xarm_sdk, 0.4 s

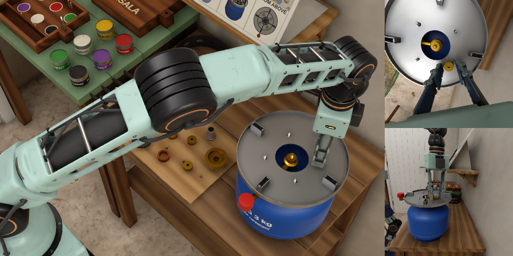R 597 -245 241, 0 0 -100, 88 47 0, 34. Camera -5 -518 1214, 38 43 -82, 73 -68 -2
arm.set_servo_cartesian([596.9, -244.6, 241.0, -180.0, 0.2, 118.4])
arm.set_gripper_position(208)

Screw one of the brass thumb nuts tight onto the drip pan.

arm.set_servo_cartesian([596.8, -244.7, 241.3, -179.9, 0.2, 129.7])
arm.set_gripper_position(0)
